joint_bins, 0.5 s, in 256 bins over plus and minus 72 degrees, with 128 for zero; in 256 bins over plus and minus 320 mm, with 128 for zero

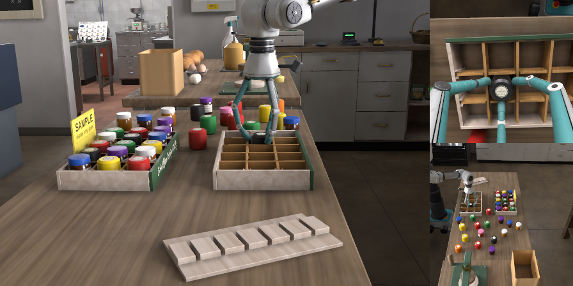R joints 62 71 -84 116 72 -75 -16, 469 -385 51, 1 0 -100, 46 89 0, 47, tips 0 -30 199, 26 16 200, -26 15 199. Torso joints 462. Base. Camera 404 735 351, 15 -95 -27, -99 -15 -3

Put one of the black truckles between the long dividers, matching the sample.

130 130 130 130 131 125 126 78 128 129 128 128 128 128 127 129 128 128 128 128 128
